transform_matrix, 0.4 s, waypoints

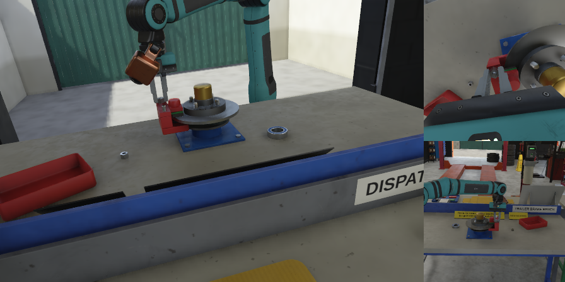R 325 -547 125, 0 0 -100, 22 98 0, 18. Camera 1168 -785 371, -82 38 -42, 45 89 -8
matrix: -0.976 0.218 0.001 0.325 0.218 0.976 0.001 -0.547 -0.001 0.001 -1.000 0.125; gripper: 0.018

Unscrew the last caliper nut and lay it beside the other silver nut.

matrix: -0.735 -0.678 -0.001 0.324 -0.678 0.735 0.003 -0.546 -0.001 0.002 -1.000 0.126; gripper: 0.000
